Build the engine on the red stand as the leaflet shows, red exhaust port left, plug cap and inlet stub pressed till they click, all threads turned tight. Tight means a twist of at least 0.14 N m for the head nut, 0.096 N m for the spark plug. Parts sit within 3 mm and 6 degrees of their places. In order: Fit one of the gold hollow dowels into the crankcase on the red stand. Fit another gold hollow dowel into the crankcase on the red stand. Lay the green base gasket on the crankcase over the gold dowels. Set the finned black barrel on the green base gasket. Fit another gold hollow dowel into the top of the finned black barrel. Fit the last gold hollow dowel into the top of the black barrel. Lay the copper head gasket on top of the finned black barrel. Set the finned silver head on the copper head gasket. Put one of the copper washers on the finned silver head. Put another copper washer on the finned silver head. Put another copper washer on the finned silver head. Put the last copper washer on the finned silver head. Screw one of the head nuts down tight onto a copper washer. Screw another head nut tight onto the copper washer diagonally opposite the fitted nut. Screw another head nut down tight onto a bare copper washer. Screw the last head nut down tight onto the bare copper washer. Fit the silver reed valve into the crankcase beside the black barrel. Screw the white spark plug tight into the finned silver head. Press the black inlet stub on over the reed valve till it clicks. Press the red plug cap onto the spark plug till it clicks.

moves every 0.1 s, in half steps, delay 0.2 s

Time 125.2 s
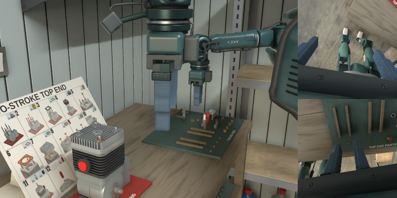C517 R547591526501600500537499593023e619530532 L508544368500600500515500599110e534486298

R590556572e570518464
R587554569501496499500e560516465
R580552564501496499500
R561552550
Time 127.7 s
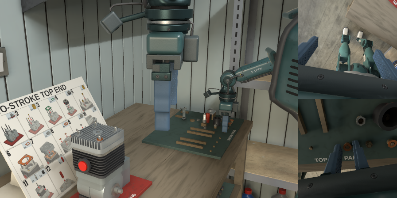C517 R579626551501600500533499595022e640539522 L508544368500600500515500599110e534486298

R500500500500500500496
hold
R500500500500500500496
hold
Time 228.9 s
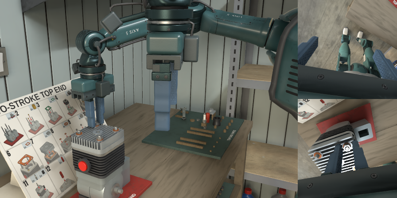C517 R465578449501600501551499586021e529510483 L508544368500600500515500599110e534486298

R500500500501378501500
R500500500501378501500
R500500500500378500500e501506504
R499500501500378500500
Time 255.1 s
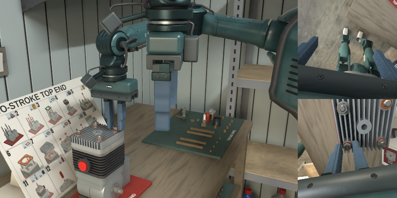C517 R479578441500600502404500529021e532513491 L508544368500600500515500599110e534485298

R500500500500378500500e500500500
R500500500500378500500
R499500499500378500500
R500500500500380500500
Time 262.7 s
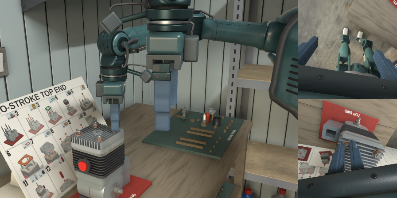C517 R478578441499600501501501400012e532517493 L508544368500600500515500599110e534485298

R500500500500616500500
R500500500499616499500
R500500500499618499500
R500500500500618500500e499484493
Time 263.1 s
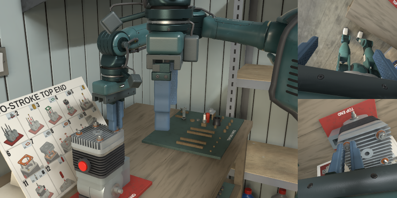C517 R478578441499600501431500427012e532516493 L508544368500600500515500599110e534486298

R500500500501618499500
R500500500501618499500
R500500500500618500500
R500500500500618500500
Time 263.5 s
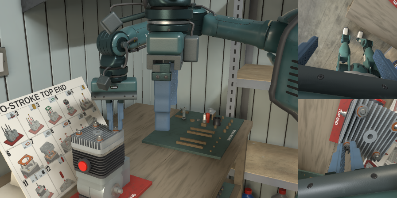C517 R479578441500600502400500494012e532513492 L508544368500600500515500599110e534486298

R500500500500618500500
R500500500500616500500
R500500500501616499500
R500500500501618499500e500484494
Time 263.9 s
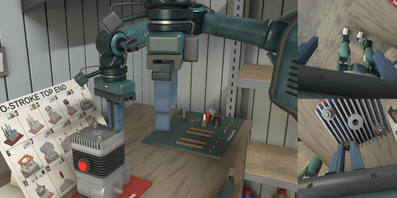C517 R479578441501600501438499579012e532512491 L508544368499600500515500599110e534486298

R500500500500618500500
R500502500500618500500
R500502500501618499500
R500502500501618499500
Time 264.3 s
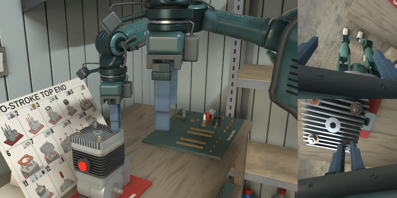C517 R479578441501600501519499598012e532509490 L508544368500600500515500599110e534485298

R500502500501618499500
R500502500501616499500e502482493
R500502500501616499500
R500502500501618499500
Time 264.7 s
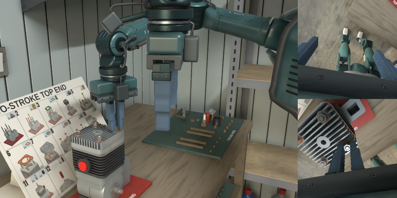C517 R479578441501600500587499549012e532507490 L508544368500600500515500599110e534486298

R500502500501612499500
R500502500500578500500
R500502500500540500510
R500502500500514500509
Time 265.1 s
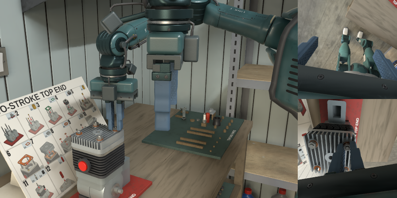C517 R478578441500600500595500468012e533503488 L508544368500600500515500599110e534485298

hold
R500500500500500500500
hold
hold
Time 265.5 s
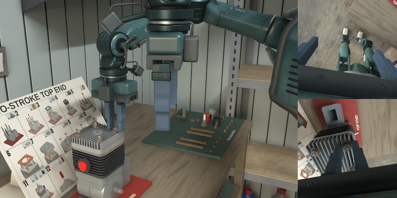C517 R478579441500600500587500451021e533503488 L508544368500600500515500599110e534485298

R500498500500450500500
R500498500500400500500
R500500500500380500500
R500500500500378500500
R500500500500378500500e500514506
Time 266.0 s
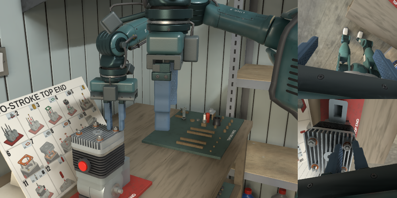C517 R478578441500600500599500484021e532504489 L508544368500600500515500599110e534485298

R501500501500378500500
R500500500499378501500
R500500500500378500500
R500500500500378500500e499510501
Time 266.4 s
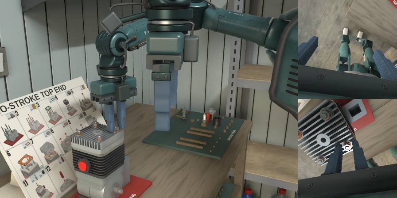C517 R479578441501600501567499575021e532508490 L508544368500600500515500599110e534486298

R500500500500378500500
R499500501500378500500
R500500500500378500500
R499500501499378501500e500504503
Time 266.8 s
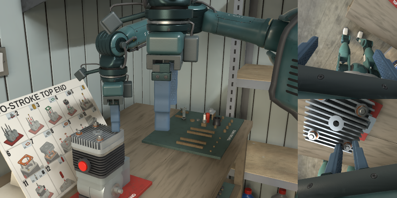C517 R479578441501600502495498600021e532511491 L508544368500600500515500599110e534486298

R500502500499376499500
R500500500500376500500
R500500500500378500500
R499500501500378500500
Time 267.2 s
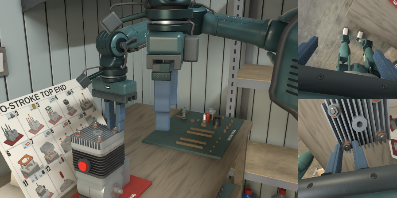C517 R479579441500600502413499549021e532512491 L508544368500600500515500599110e534486298

R499500499500378500500
R500500500499378501500
R501500499500378500500e503506506
R500500500500378500500
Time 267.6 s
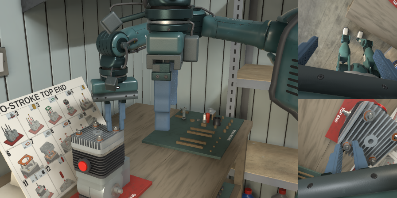C517 R478578441499600502404500473021e532515492 L508544368500600500515500599110e534486298

R499500499500380500500
R500500500500392500500
R500500500500410500479
R500500500500446500500
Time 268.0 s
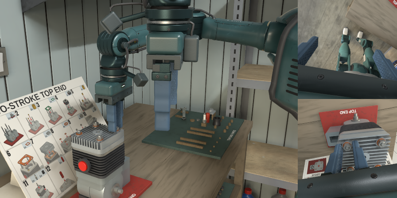C517 R478579441499600501460501408021e532517493 L508544368500600500515500599110e534485298

hold
hold
hold
hold
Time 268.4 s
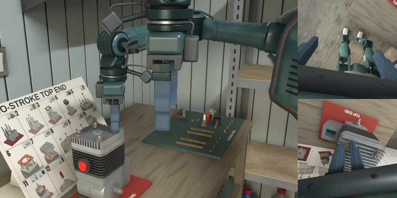C517 R478579441499600501502501400012e532518493 L508544368500600500515500599110e534485298

R500500500500548500500e499488496
R500500500500598500500
R500500500500618500500
R500500500500618500500
R500500500500618500500
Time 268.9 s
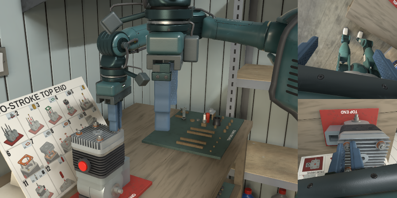C517 R478579441499600501458501409012e532516493 L508544368500600500515500599110e534486298

R500500500500620500500
R500500500500620500500
R500500500500620500500e500484494
R500500500500620500500
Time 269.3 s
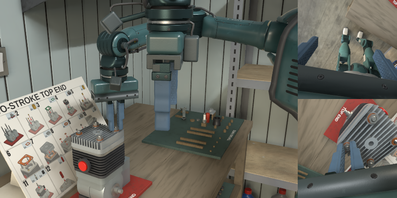C517 R479579441499600502407500463012e532515492 L508544368500600500515500599110e534486298

R500500500500620500500
R500500500500620500500
R500500500500620500500
R500500500499618499500
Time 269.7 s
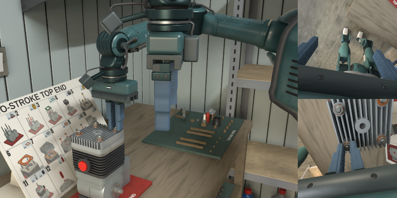C517 R479579441500600502418499557012e532513491 L508544368500600500515500599110e534486298

R500500500499618499500
R500500500501620499500
R500500500501620499500e499484493
R500500500501620499500
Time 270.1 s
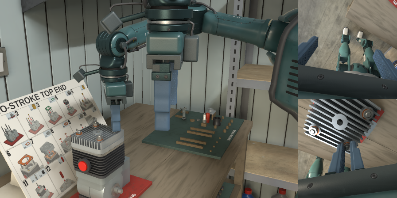C517 R479579441501600501491499600012e532511491 L508544368500600500515500599110e534486298

R500500500500620500500
R500500500500620500500
R500502500501612499500
R500502500501580499500
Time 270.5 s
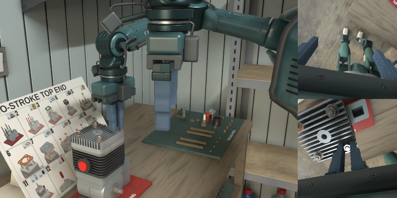C517 R479579441501600500571499571012e532509490 L508544368500600500515500599110e534485298

R500500500500544500500
R500500500500518500500
hold
hold
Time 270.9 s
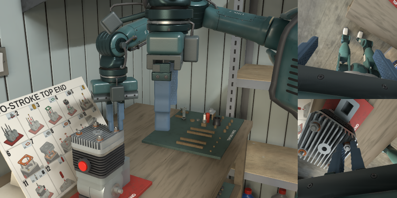C517 R479579440500600500595500530013e532507490 L508544368500600500515500599110e534485298

R501500501500502500510
R501500501500502500508
hold
hold
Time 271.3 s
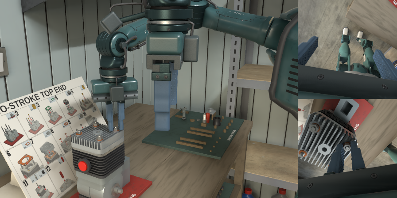C517 R479579441501600500596500528019e532507490 L508544368500600500515500599110e534485298

R499500499
hold
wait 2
R503482503500498500500
R505466509500496500500
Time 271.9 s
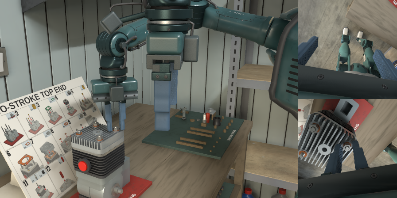C517 R479579441500600500596500528021e532507490 L508544368500600500515500599110e534485298

R518462533500488500500e525472529
R534470562500478500500
R546474586500468500500
R556478599500464500500
